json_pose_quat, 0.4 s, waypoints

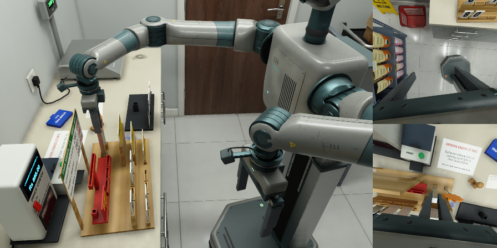R 744 -185 180, 0 0 -100, -14 -99 0, 17. L 385 354 284, 0 0 -100, 0 -100 0, 128. Base. Camera 674 746 937, -21 -73 -64, -96 27 1
{"right": {"position": [0.744, -0.185, 0.180], "rotation": [0.002, -0.998, 0.070, 0.001], "gripper": 0.017}, "left": {"position": [0.385, 0.354, 0.284], "rotation": [0.001, 1.000, 0.001, -0.001], "gripper": 0.128}, "base": [0.000, 0.000, 0.000]}

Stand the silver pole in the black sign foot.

{"right": {"position": [0.744, -0.185, 0.192], "gripper": 0.000}, "left": {"rotation": [0.001, 1.000, 0.001, 0.000]}}
